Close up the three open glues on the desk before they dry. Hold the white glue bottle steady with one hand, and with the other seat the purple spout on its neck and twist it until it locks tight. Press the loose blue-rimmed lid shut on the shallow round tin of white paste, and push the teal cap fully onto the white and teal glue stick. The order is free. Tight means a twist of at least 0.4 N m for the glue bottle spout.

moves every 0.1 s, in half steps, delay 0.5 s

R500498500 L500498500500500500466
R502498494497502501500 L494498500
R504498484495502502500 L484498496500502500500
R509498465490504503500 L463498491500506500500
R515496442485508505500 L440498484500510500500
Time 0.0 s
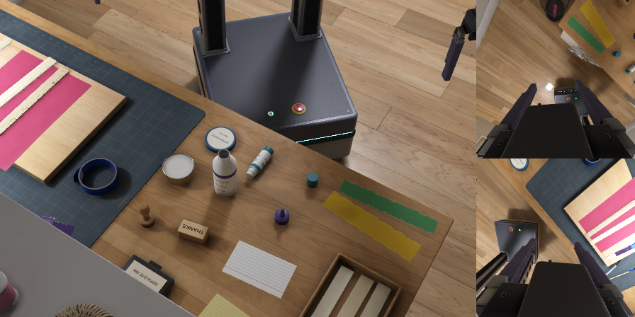C554 R430714511500600500402500480080e441651534 L601714453500600500402500480080e596651477

R522494417478512507500 L415498477500514500500
R527490397472516507500 L400498471500516500500
R535486387468516505500 L387498467500518500500
R539480382465516502500 L382498467499518502500
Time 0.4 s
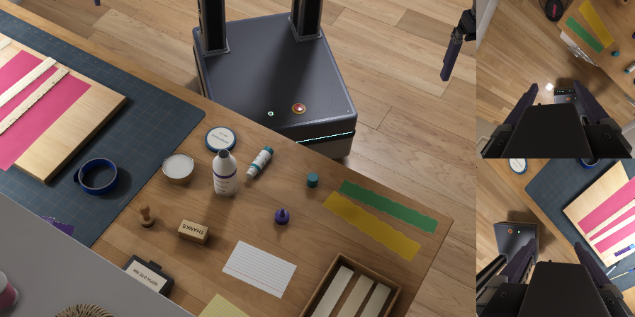C554 R431714507498600497402498482080e442651532 L597714452500600500402500482065e593651476

R543476384464518499500 L384498468499516502500
R547472385465518498500 L386498468500516500500
R551468386465516496500 L386498468500516500500
R552464389464514493500 L386498468499516502500
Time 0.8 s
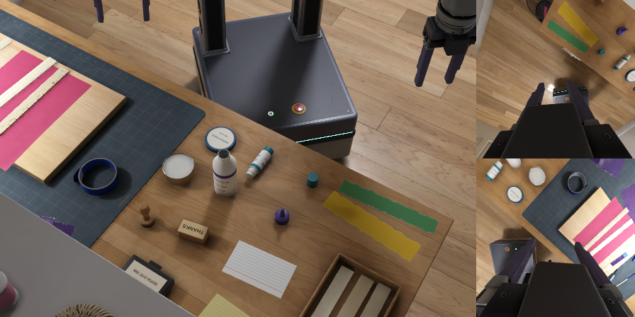C554 R437712484492597477401490495080e449651524 L574714445501600500400501495046e575651471

R550464399467514492500 L393498471499514502500
R546466417472512490500 L411498476499512502500
R536472439477508492500 L433498484500510500500
R523480462485504494500 L457498490
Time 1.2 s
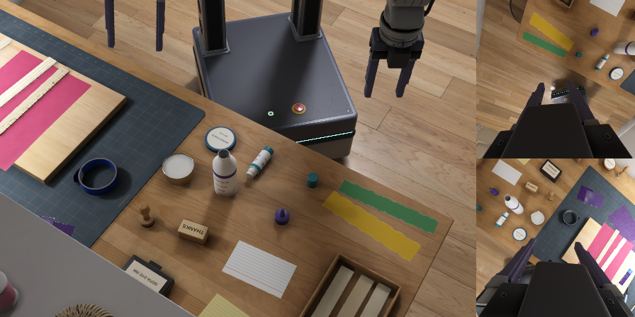C554 R445708463489590458401492507080e458651514 L553714439501600500400501505046e554651464

R514486480491502497500 L478498496
L494498498
L500498500499502502500
hold
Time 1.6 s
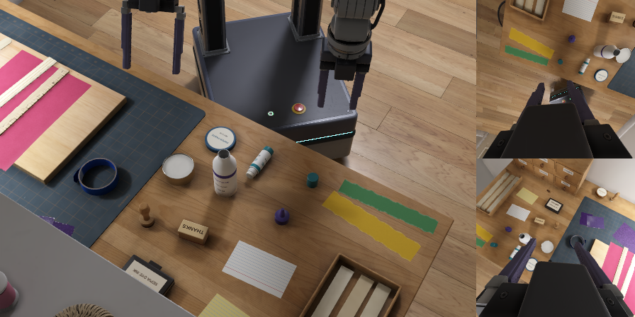C554 R455701444490580441402501517080e464651506 L533714434501600500401500514046e538651459

hold
L501498503
hold
hold
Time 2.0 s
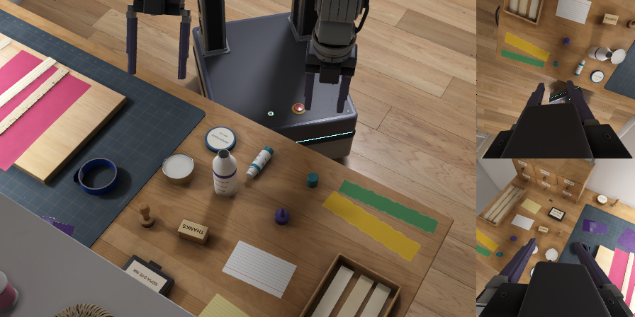C554 R456700442491578438402502518080e465651505 L531714433500600500401500515046e535651458

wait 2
R501498503
R501504503e502506501 L501504503e500506500
R501514503e502518501 L501514503e500518500
R501526503e502530501 L502526501e500530500
R501538503e501538498 L500538500e498538499
R502548501e501544496 L502548501e500544500
R502556501e499546491 L501556503e500546500
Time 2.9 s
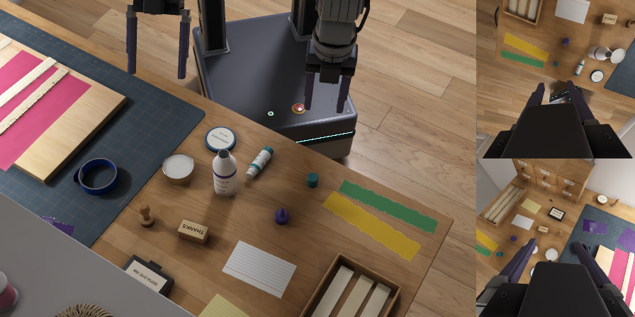C554 R456701442491578438402502518080e465651506 L531715433500600500401500515046e535651458

R502556501e499546491 L501558503e500546500
R501552503e500546496 L499556502e498546499
R501552503e501546498 L500558500e498546499
R499552502e501546498 L502556501e500546500
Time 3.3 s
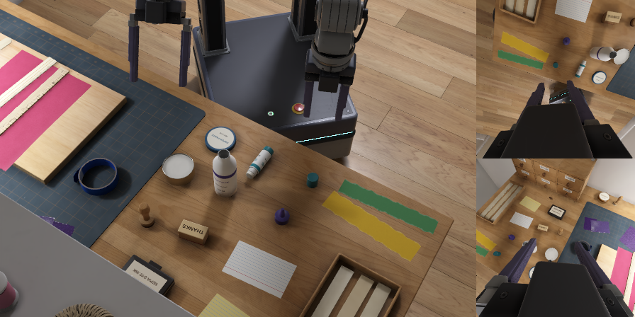C554 R456708442491578439402502518080e465659505 L531722433500600500401500515046e535659458

R500550500e501546498 L502556501e500546500
R500552500e501546498 L501558503e500546500
R501550503e501546498 L501556503e499546502
R501550503e500546500 L501556503e500546500
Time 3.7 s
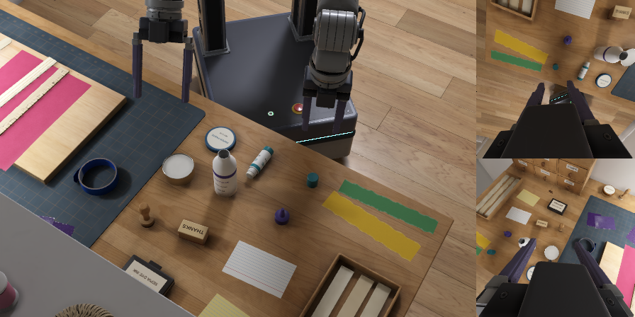C554 R456719442491579440402502518080e465669505 L531732433500600500401500515046e535669458

R501550503e500546500 L500556500e500546500
R502550501e501546498 L500556500e498546499
R502552501e501546498 L502558501e500546500
R501550503e501546498 L501556503e499546502
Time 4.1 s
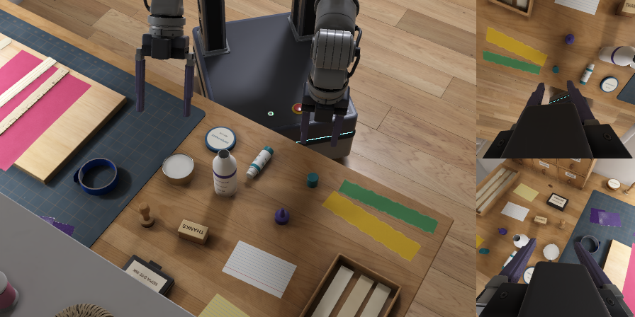C554 R456730442491579440402502518080e465679505 L531743433500600500401500515046e535679458

R499550502e500546500 L501556503e499546502
R499546502e500546500 L499552502e500546500
R500538500e500546504 L500544500e500546500
R501526503e502534505 L502530501e500534500
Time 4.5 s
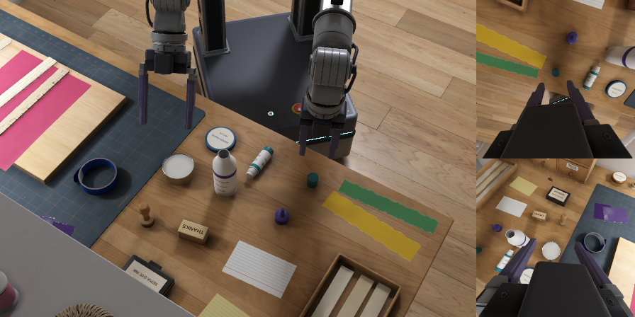C554 R456740442491579440402502518080e465689505 L531753433500600500401500515046e535689458

R501512503e501514503 L502512501e500514500
hold
R502496501
hold
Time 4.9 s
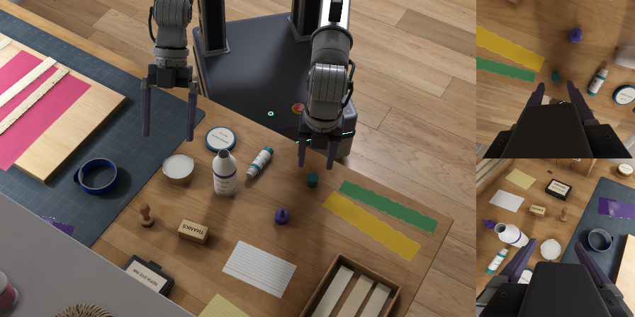C554 R456749442491578438402502518080e465699505 L531763433500600500401500515046e535699458

hold
hold
R501504503e500506500 L501504503e499506502
R499520502e500522500 L501520503e499522502
R499536502e500538500 L499536502e499538502
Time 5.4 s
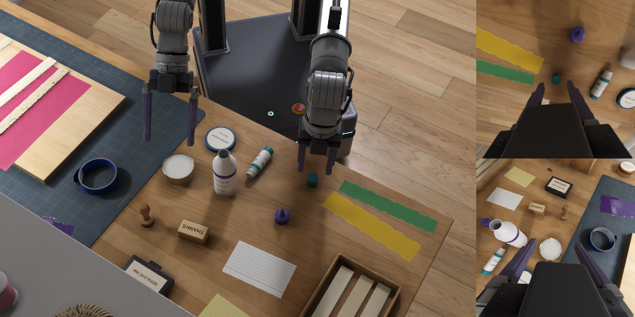C554 R456750442491578438402503518080e465701506 L531764433500600500401500515046e535701458

R500544500e501544498 L500546500e498544499
R502542501e500544500 L500542500e500544500
R502530501e500534500 L502530501e500534500
R501512503e500516500 L501512503e500516500
R501500503 L501500503
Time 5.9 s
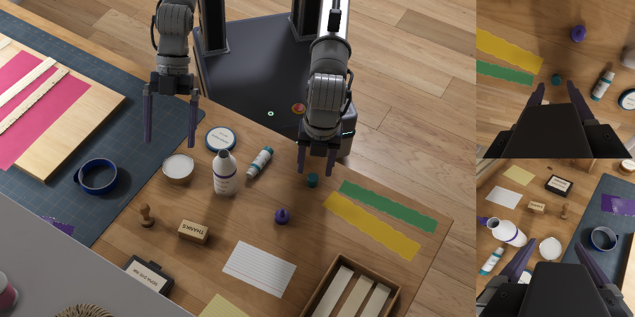C554 R456755442491578438402502518080e465705506 L531769433500600500401500515046e535705458

hold
hold
hold
L499498502500498500500
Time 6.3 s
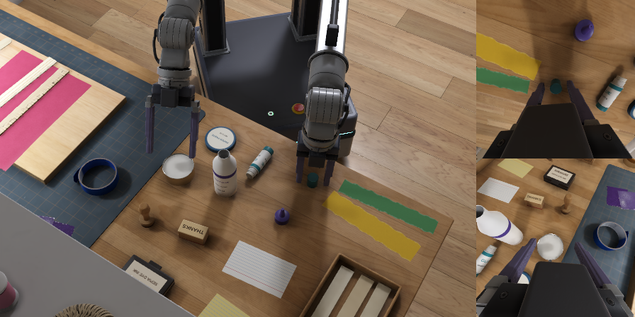C554 R456761442491578438402503518080e465712506 L531775433500600500401500515046e535712458

L499498502500498500460
L499498502500500500460
L501498503500500500460
hold
L501498503498500499460
L500498500498500499466
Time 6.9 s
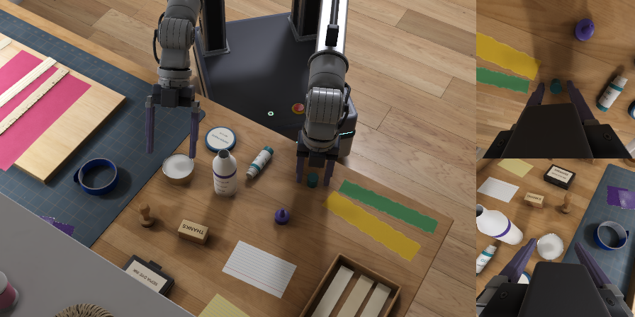C554 R456761442491578438402503518080e465712506 L531774433500600500401500515046e535712458

L500498500500500500500
hold
hold
hold
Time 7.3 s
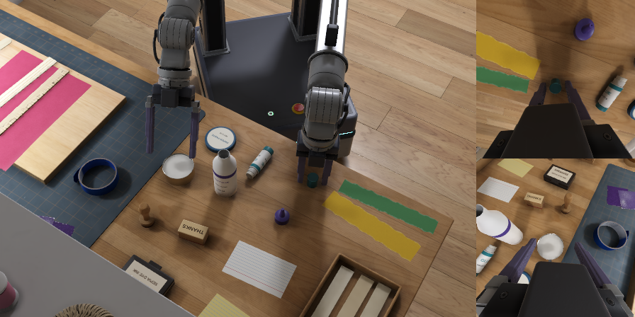C554 R456761442491578438402503518080e465712506 L531774433500600500401500515025e535712458

R500492500 L501494503
R500480500e500482500 L501480503e500482500
R501462503e500466500 L502462501e500466500
R501450503e502456501 L500450500e500456500
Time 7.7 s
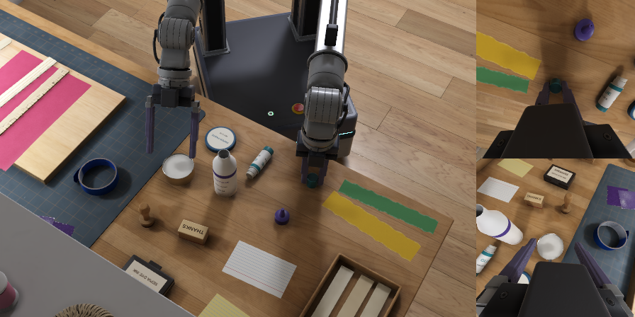C554 R456761442491578438402503518080e465712506 L531774433500600500401500515023e535712458

R501450503e500454500 L500450500e500454500
R500464500e501466498 L499462502e499466502
R500482500
hold
hold
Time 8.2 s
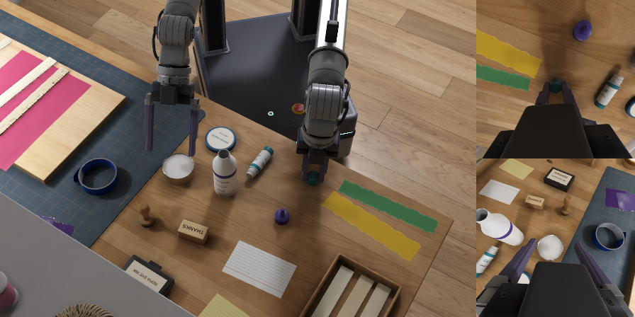C554 R456756442491578438402503518080e465706506 L531770433500600500401500515023e535706458

hold
R501496503
hold
R508500503503500499466 L502496501499500502500
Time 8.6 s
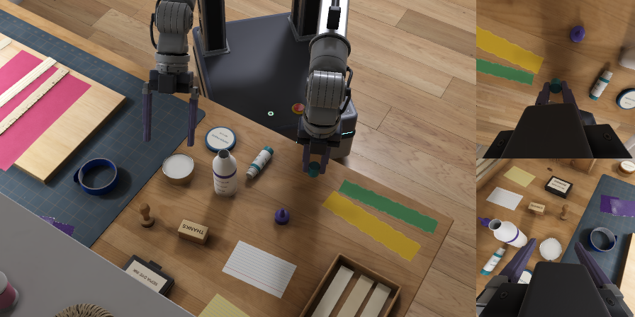C554 R456750442491578438402503518080e465701506 L531764433500600500401500515023e535701458

R519506507507502498500 L500496500500498504500
R536516511514506497500 L497496497501498509500
R558526517522510493500 L492496493500496517500
R580534521531514490500 L489494490499494525500
R593538526538520490500 L487488484499492532500
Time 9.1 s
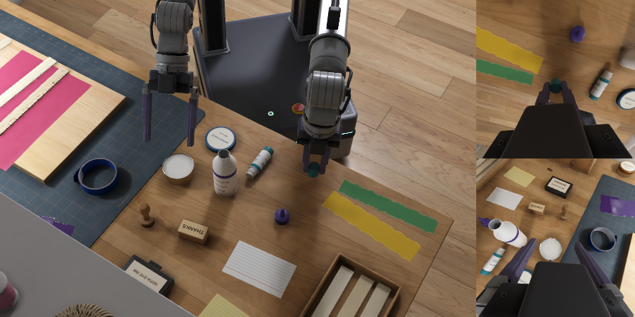C554 R456751442491579439402503518080e465701506 L531764433500600500401500515023e535701458

R599534526540524491500 L482482479499490538500
R594528522540526491500 L482474474498490540500
R588520516538526490500 L483468472497490542500
R581514506533524491500 L487462472495488541500
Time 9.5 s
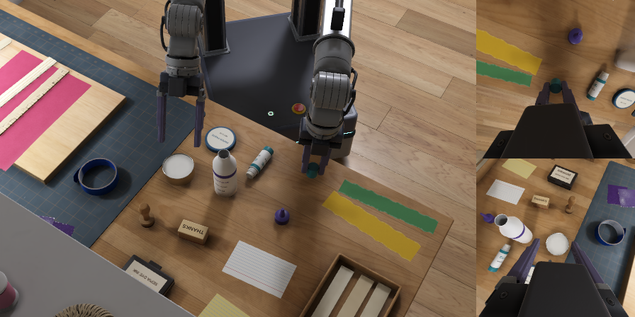C554 R467756445491587452403504525052e474701501 L529764432489599500401489512023e540701457

R575508500529522490500 L490458469496488539500
R569504492524518487500 L495454468496490539500
R557502489519512488500 L496456471496492533500
R542498490512508490500 L499466478498492523500
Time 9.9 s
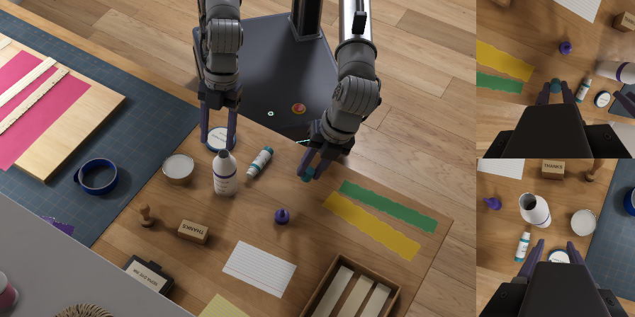C554 R487762449491597479410501543046e491701488 L525759427462593498407463505023e551701453

R524498494507504494500 L500478489499496515500
hold
hold
R501498503
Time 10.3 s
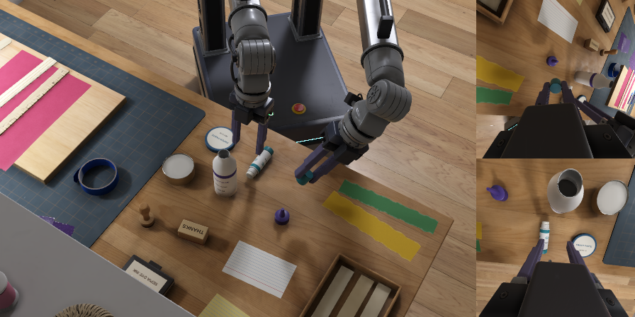C554 R501764448497600497416499554046e500701475 L524751420440580492420440500023e562701450

hold
hold
hold
hold
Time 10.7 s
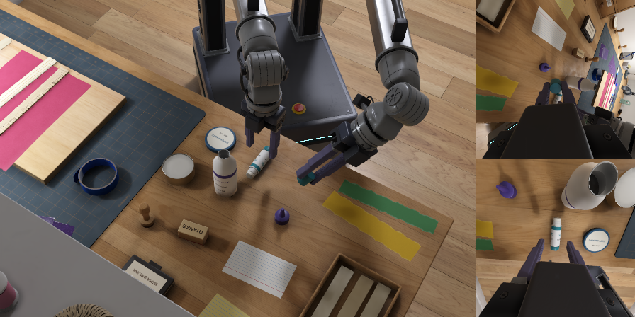C554 R504764447499600501417499556046e501701472 L524749418435576491424435499023e564701449

hold
R497496501 L499496504
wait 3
L499498502
R501508503e498510499 L499508502e499510502
R501524503e498528499 L499524502e499528502
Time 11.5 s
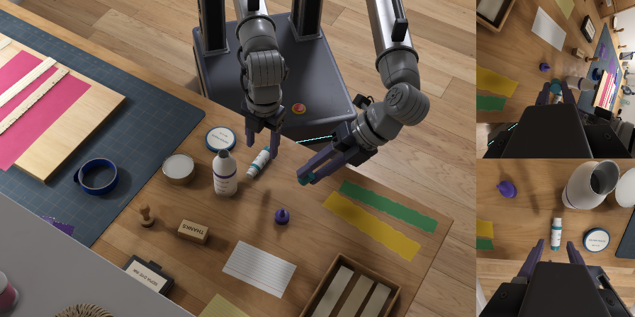C554 R504764447499600500417499556046e501701472 L524749419435576491424435499023e564701450

R500540500e498540499 L502540501e499540502
R500546500e498546499 L502546501e499546502
R499542502e498544499 L502542501e499544502
R501528503e499532502 L499528502e499532502
hold
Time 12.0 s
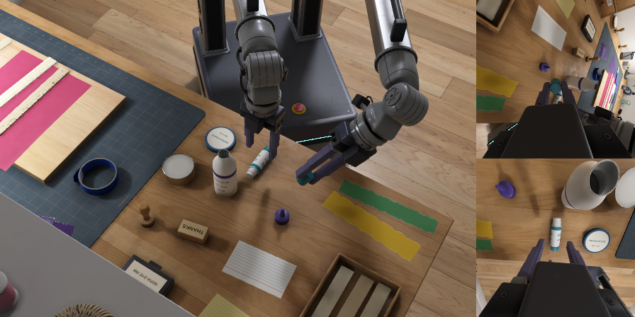C554 R504766447499600500417499556046e501703472 L523751419435576491424435499023e564703450

hold
hold
hold
R500498500499500497500
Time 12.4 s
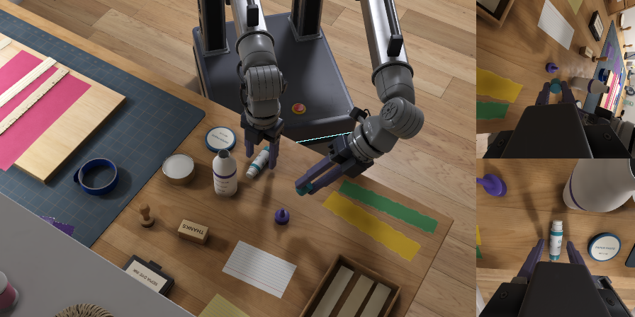C554 R504775447499600500417499556046e501712472 L523760419435576491424435499023e564712450

R500498500499500497460
R500498500500500500460
R500498500500500500460
hold
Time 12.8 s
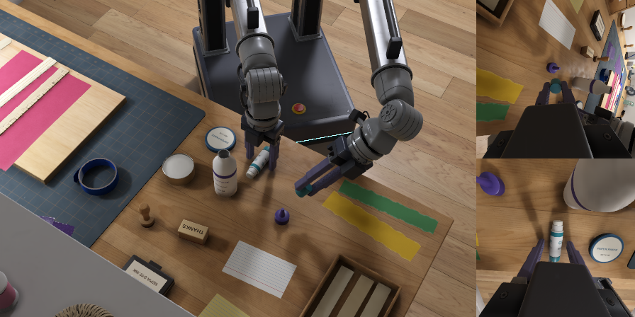C554 R504775447500600500417499556046e501712472 L523760419435576491424435499023e564712450

R499498502
R499498502500500500460
hold
hold
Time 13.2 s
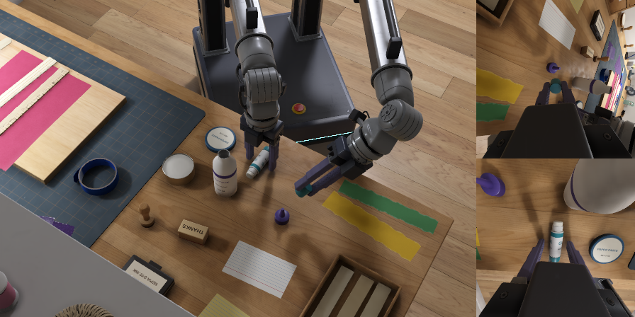C554 R504775447500600500417500556046e500712472 L523760419435576491424435499023e564712450

hold
hold
R501492503 L501492503
R501480503e502482501 L501480503e499482502
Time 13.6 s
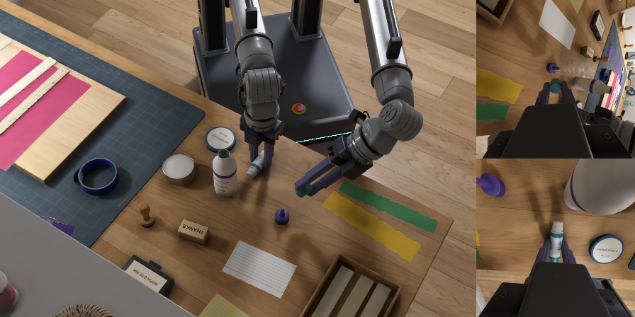C554 R504775447501600500417500556023e500712472 L523760419435576491424435499023e564712450

R501462503e502466501 L499462502e499466502
R499450502e500456500 L500450500e499456502
R499448502e500452500 L500448500e499452502
R500456500e500460500 L501456503e499460502
R500472500e500476500 L501472503e499476504
hold
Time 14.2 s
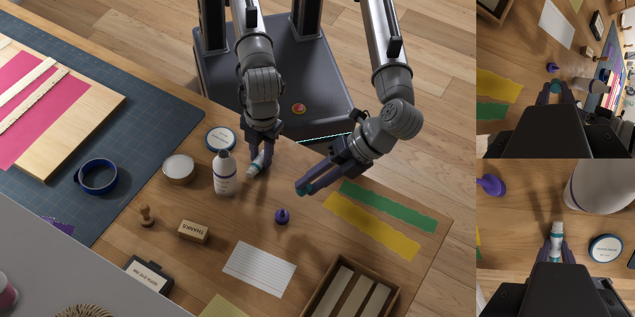C554 R504772447500600500417500556023e500709472 L523757419435576491424435499023e564709450

R501498503
hold
L499498502
hold
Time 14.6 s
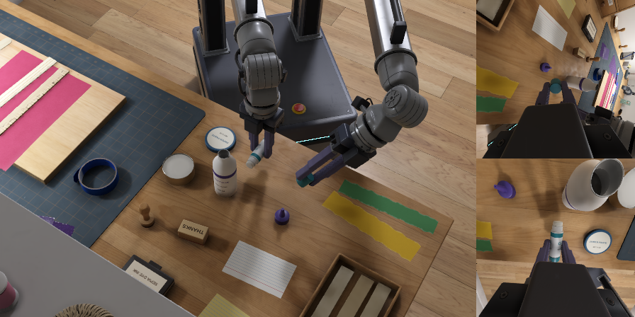C554 R504764447501600500417500556023e500701471 L523749419435576491424435499023e564701450

R499498502500498500500
R499498504499490497500 L498496506
R499496504498478493500 L496494511503502503500
R499494508494460487500 L492490521507506505500
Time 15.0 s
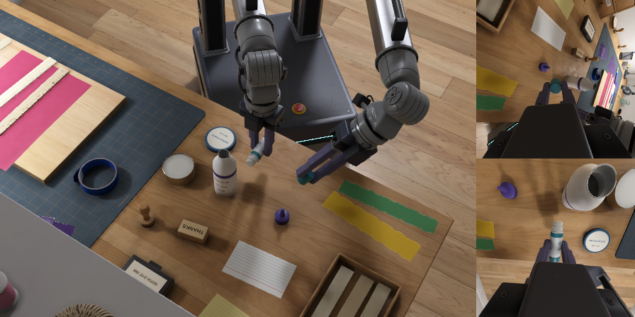C554 R504764447501600500417500556023e500701472 L523748419435576491424435499023e564701450

R498494510492442482500 L490488528510510508500
R498492512487424478500 L487484536511512510500
R498488510479414475500 L487480540513514511500
R497484509473410475500 L487478542515514512500
R495480507466410477500 L488476543515514512500
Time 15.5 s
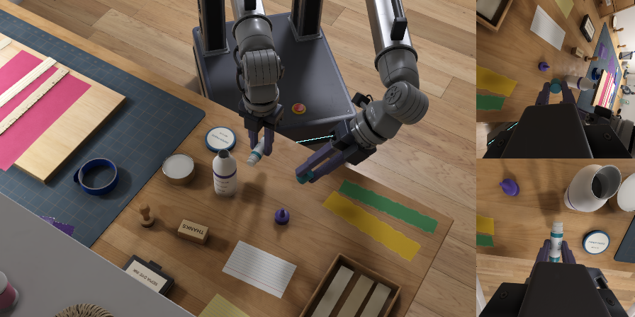C554 R504764447504600500411504546023e497701473 L523748420434575492425434498023e564701450

R492476504459410478500 L490474543515516512500
R491472501456414481500 L491474541512516513500
R488470498452422485500 L494474538513516511500
R489472496454434487500 L496476535511514510500
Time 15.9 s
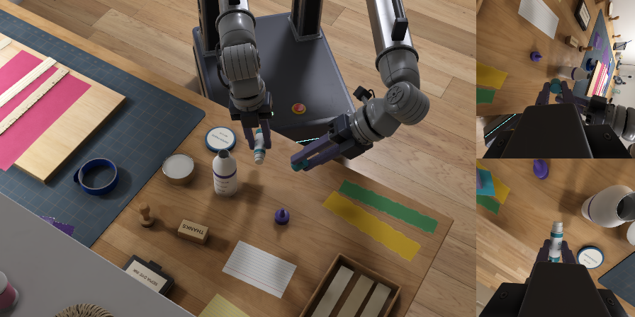C554 R503762449524597494404523484023e487701478 L520745428429570506430429499023e565701449

R492474497461448490500 L494480528508510507500
R496478499470464493500 L492488523505508504500
R501480496479476494500 L487494519
R504484495483486494500 L481500516501504498500
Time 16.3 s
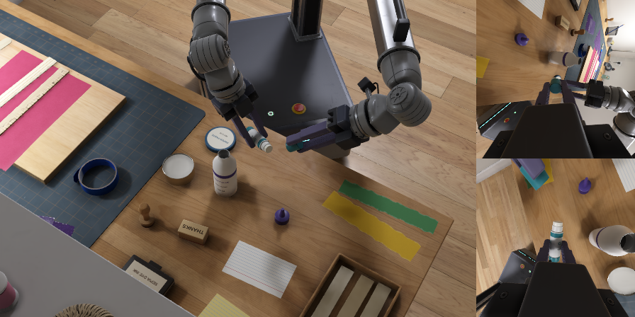C554 R502758449541590487431522431023e476701483 L518741435425563519435424499023e565701449

R508486496489492494500 L479506516500502496500
R509488499494496493500 L481506510
R506492500 L489504507499500497500
L497500503
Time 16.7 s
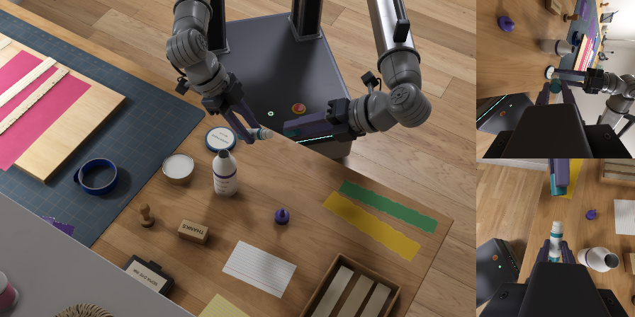C554 R500753448553583480460503408023e469701486 L516738441424559528439421499023e564701449

hold
hold
hold
hold
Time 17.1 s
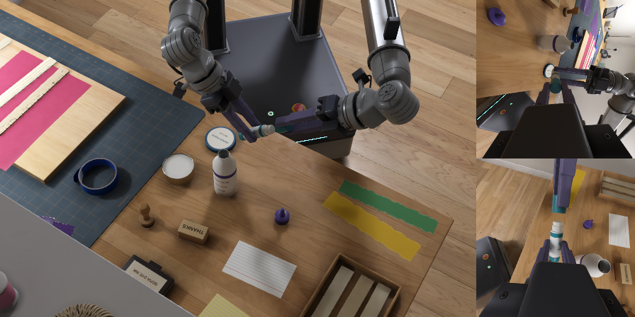C554 R501751447557579478464500407023e468701486 L513739443426561528437422500023e560701451

R502496501
L502496501
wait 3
L499498502499500497500
R502496501 L499500502
L499500504
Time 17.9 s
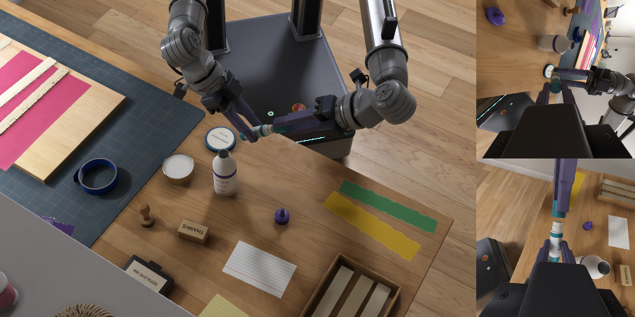C554 R502751447557579478464500407023e469701486 L513739443426561528437423500023e560701450

R504496501 L497502503501500498500
R504494500499500497500 L494502504
R504494500 L494502504499500497500
R504494500499500497500 L494502504
R506492500499500497500 L494502504499500497500
